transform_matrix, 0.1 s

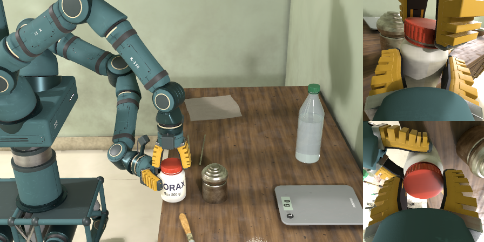R 581 -376 110, -1 -9 -100, 100 -8 0, 55. L 568 -369 58, 78 -62 0, -62 -78 0, 59. Camera 680 -1493 824, -5 89 -46, 100 4 -4
right matrix: 0.078 0.997 -0.005 0.581 0.993 -0.078 -0.085 -0.376 -0.086 0.002 -0.996 0.110; gripper: 0.055
left matrix: -0.001 -0.621 0.783 0.568 -0.001 -0.783 -0.621 -0.369 1.000 -0.001 0.000 0.058; gripper: 0.059

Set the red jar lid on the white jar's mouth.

right matrix: 0.112 0.994 -0.013 0.581 0.990 -0.112 -0.087 -0.376 -0.088 -0.003 -0.996 0.109; gripper: 0.045
left matrix: -0.001 -0.620 0.785 0.569 -0.001 -0.785 -0.620 -0.369 1.000 -0.001 0.000 0.058; gripper: 0.051
